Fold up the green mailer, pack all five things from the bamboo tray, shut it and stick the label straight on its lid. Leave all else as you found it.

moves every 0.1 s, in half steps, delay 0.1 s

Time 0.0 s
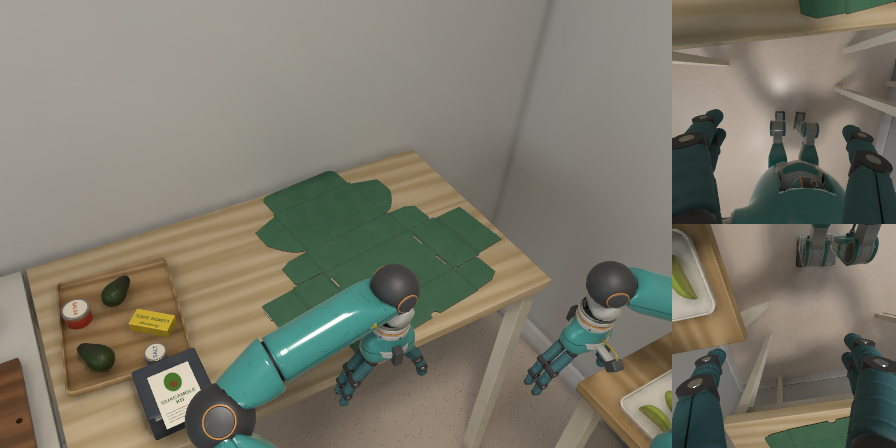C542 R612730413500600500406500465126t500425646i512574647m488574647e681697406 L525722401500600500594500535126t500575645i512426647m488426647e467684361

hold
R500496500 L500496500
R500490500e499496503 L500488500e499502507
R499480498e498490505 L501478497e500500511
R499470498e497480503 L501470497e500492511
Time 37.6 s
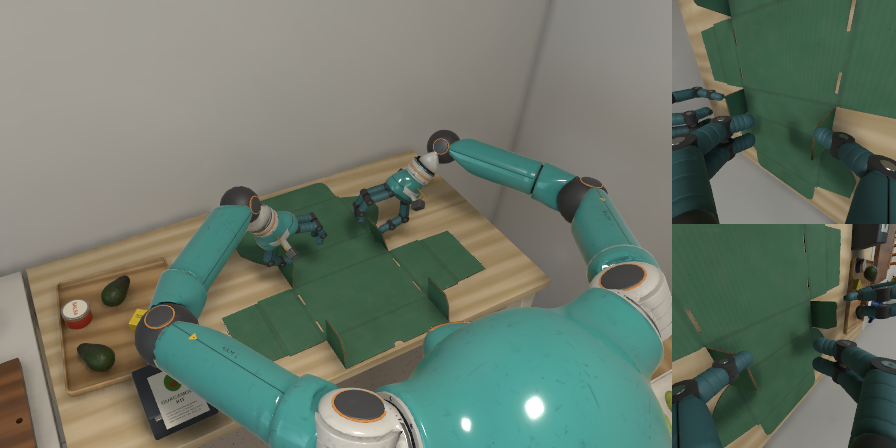C542 R527727506437575478426434486061t500460638i512538639m488538639e627685480 L486725479546582534425556465061t500540638i512462638m488462638e441678387

R514512461461536484500 L452502403487500506500
R514512461461538484500 L446510410489500505500
R513516460461538484500e522494495 L438526418486500504500
R514516461461536484500e522494495 L432538427488500503500
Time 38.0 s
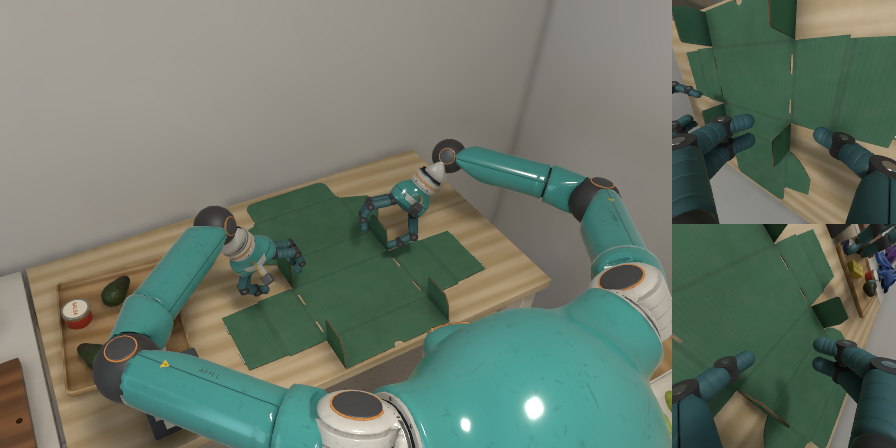C542 R530729499439575473421443521060t500461638i512538639m488538639e630685479 L477727461543586528424551461061t500540637i512462638m488462638e435675374

R512518462459536485500e520498496 L428548435491500504500
R513526464459536485500 L435562445493500503500
R511528469461538484500 L451570462
R509534475461538484500 L471570478498500501500
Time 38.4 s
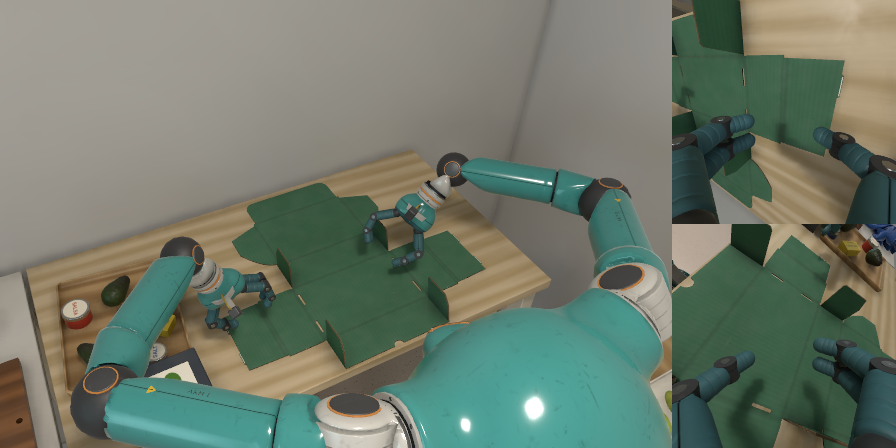C542 R532733491439573468426463556060t500461638i512538639m488538639e635685478 L463738448541588523423547457061t500540637i512462638m488462638e431676362

R507540480461536486500 L489560490e504520498
R505550487467530488500 L497540497
R501566493480520493500 L500516500
R500576496491508495500
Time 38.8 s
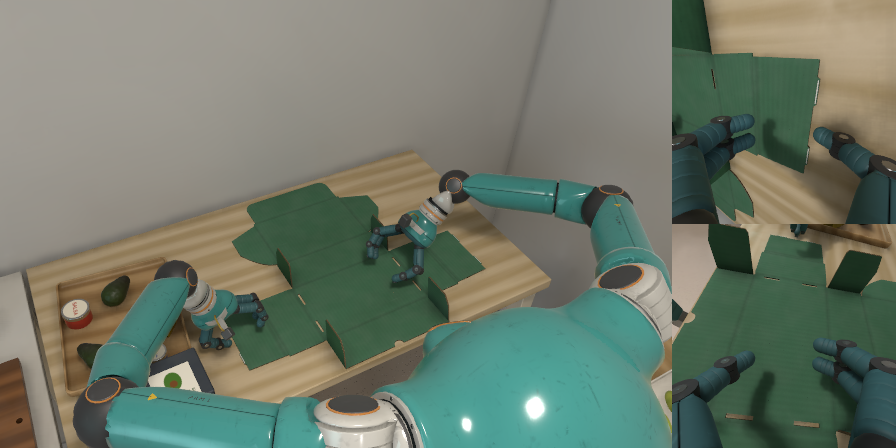C542 R533743487438570465441487579060t500461638i512538639m488538639e637688477 L460748446541588523423547457061t500540637i512462638m488462638e432681360

R500562500
R500540500500500500500
R502528499
hold
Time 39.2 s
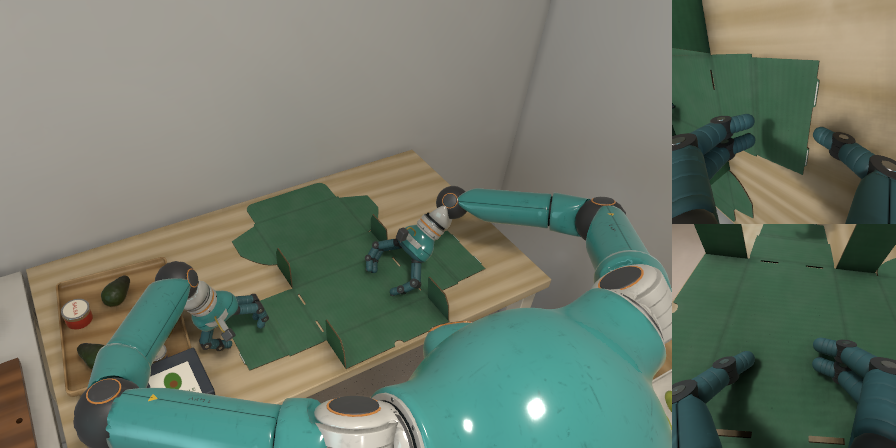C542 R533751486437569464442489581060t500461637i512538639m488538638e635694475 L460748445541589523422546457061t500539637i512462638m488462638e432681360

hold
Rt500500502
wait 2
L498498505
Rt500501503 L497498508
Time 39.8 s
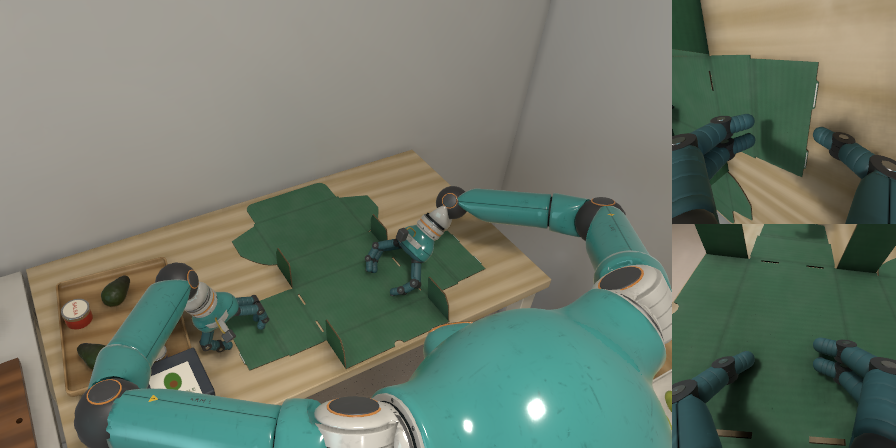C542 R533751486437569464442489581061t500460636i512538639m488539638e634694475 L460749445541589522423546457061t500539637i512462638m488462638e432681360

Rm500499502
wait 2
L499500503
L499504503
Rm500499501 L499506503
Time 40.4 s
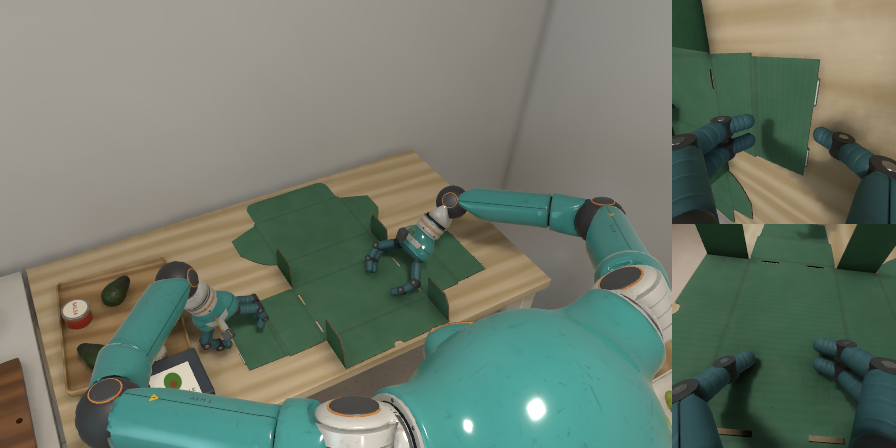C542 R533751486438569464442490581060t500461638i512538639m488538639e634694476 L460748446541589522423547457061t500539637i512462638m488462638e432681361

L499508503
L502508506
L513508510t500501501
L522506515
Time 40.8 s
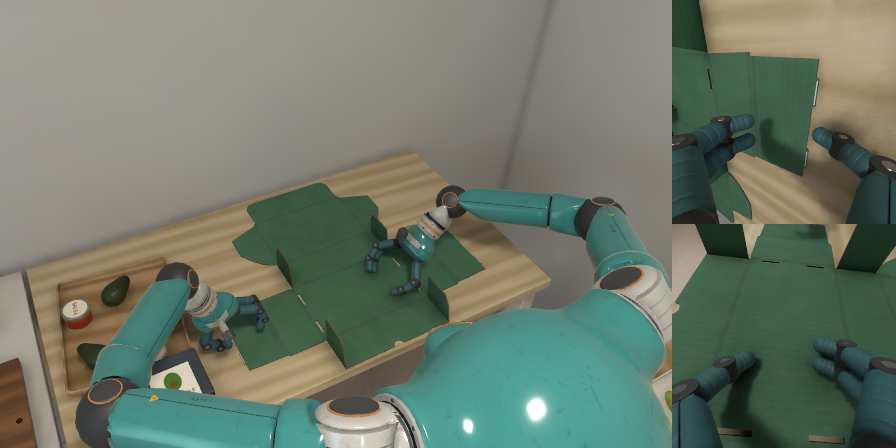C542 R533751486438569464442490581060t500461638i512538639m488538639e634694476 L460749446540589523422546457059t500538636i512462638m488462638e432682361

L524506516t500502502
L522506515
L519508514
Lt500497502
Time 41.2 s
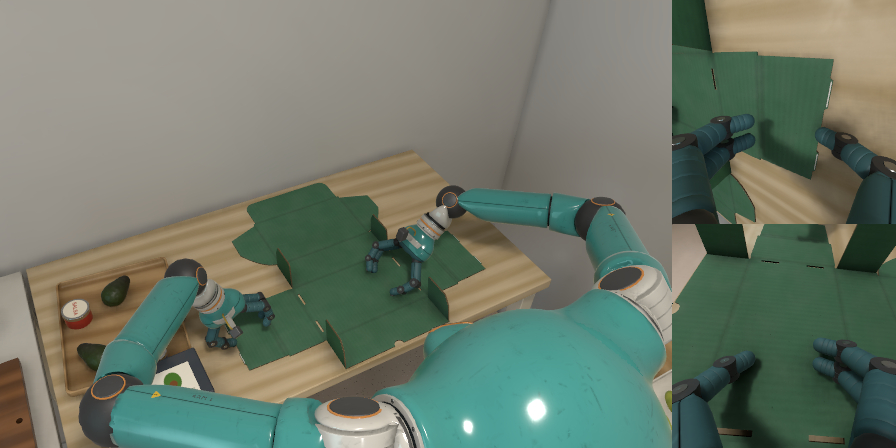C542 R533751486438569464442490581060t500461638i512538639m488538639e634694476 L463749448539589522422545456064t500543637i512462638m488462638e432682363

Lt500495502
Lt500494502
L502502506501500497500t500493502
L514502507502502495500t500492501
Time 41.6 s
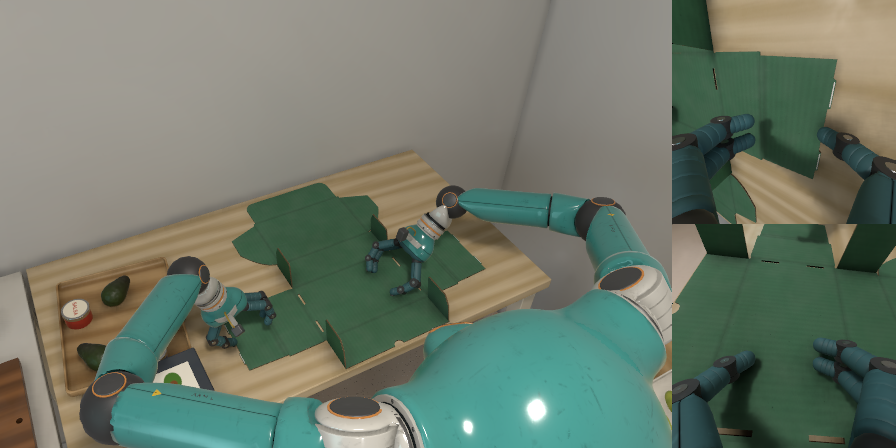C542 R533751486438569464442490581060t500461638i512538639m488538639e634694476 L463748448538590522422544456065t500544638i512462638m488462638e432681363

L522500510505504491500t500492500
Rm500498501 L522498510
Rm500498500 L519494509503502492500t500488499
L517486508502502490500t500486498
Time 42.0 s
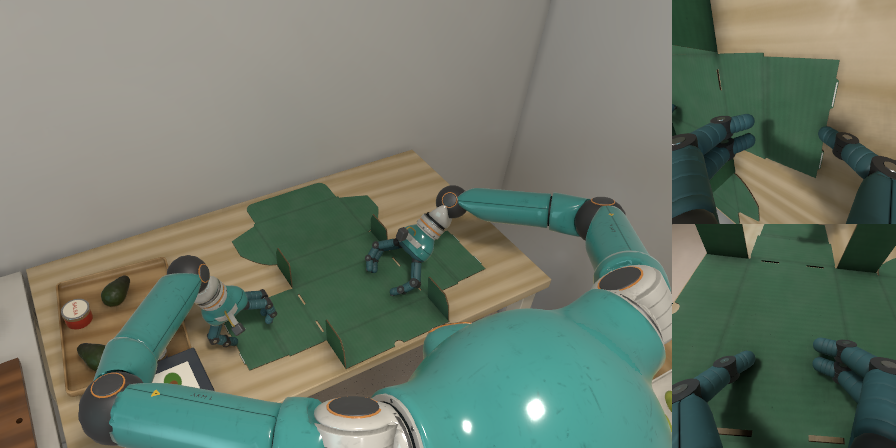C542 R533751486438569464442490581060t500461638i512538639m488538639e634694476 L464747448539589522422545457068t500547639i512462638m488462638e432681363

L517476508504502489500t500484497
L517470510507502486500t500482497
L523466512508502483500t500480496
L528466514507500482500t500479495
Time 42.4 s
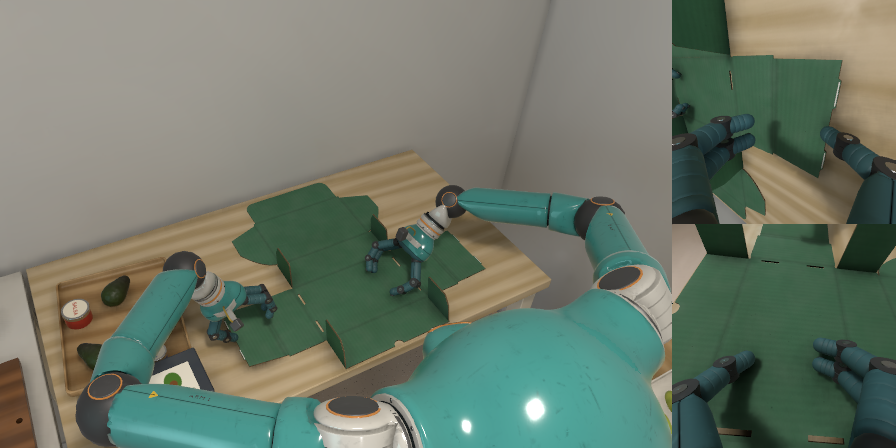C542 R533751487438570464442490581060t500460638i512538639m488538639e634694476 L465743448543587524423549459069t500548639i512462638m488462638e432680362

L535466520507500482500t500478495
Rm500499501 L537472521508502483500t500480495
L540478522507502486500
Rt500498502 L540488522t500492499
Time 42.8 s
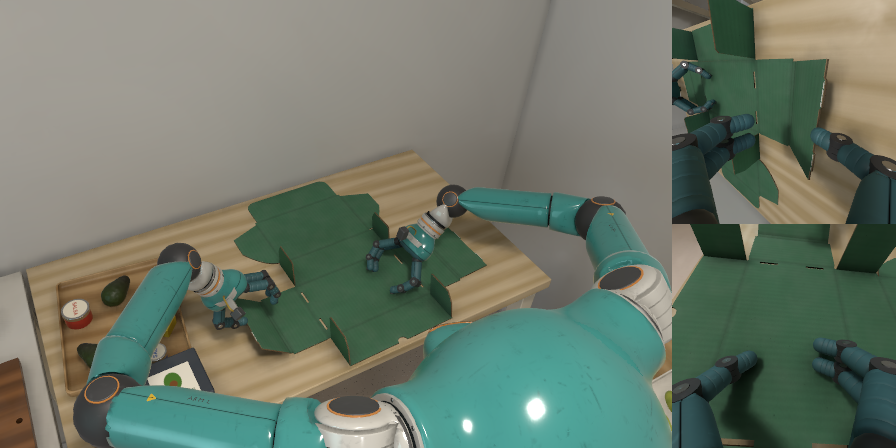C542 R534751487438570464442490581058t500463637i512538639m488538638e635694476 L468734450550582528428557461053t500532634i512462638m488462638e432679361

L534494518t500500502
Rt500497502 L526496515t500506504
L516496511t500512504e502494510
Rt500496502 Lt500511503
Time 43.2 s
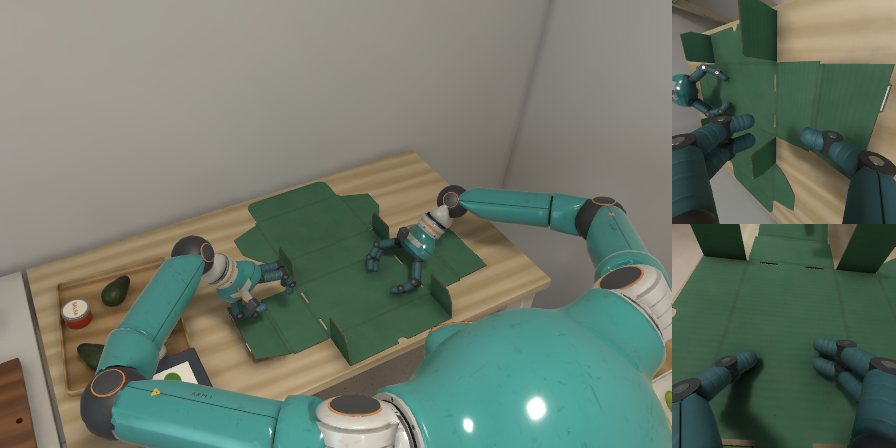C542 R534751487437570465442489581058t500463637i512538639m488538638e635694476 L476732454553580528430560462047t500526634i512462638m488462638e432681364

Lt500508501
Rt500496502 Lt500504500
Rm500499502 Lt500503500
Rt500495503
